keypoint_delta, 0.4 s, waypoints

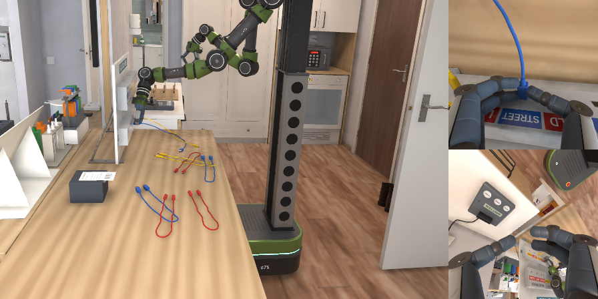R -203 308 2526, -19 94 -29, 84 0 -55, 20, tips 0 -19 129, 12 18 131, -12 19 131. L -398 525 1918, -19 98 8, 4 9 -100, 8, tips 0 12 127, 12 -14 129, -12 -12 130. Base. Camera 1429, 1 31 95, 100 -5 0

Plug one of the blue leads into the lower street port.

R533538460494503547472503514t500498500i500502500m500502500 L525477497501500493500499506t500504500i500496500m500496500 B500500500
